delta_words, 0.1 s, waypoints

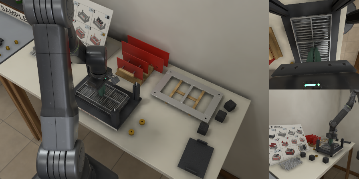R -128 910 710, 0 100 -1, -54 -1 -84, 3. Base. Camera 984, 1 78 63, 100 -2 0

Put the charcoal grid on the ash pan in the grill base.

R left 1 up 2 tipaway 1 open 40 B500500500
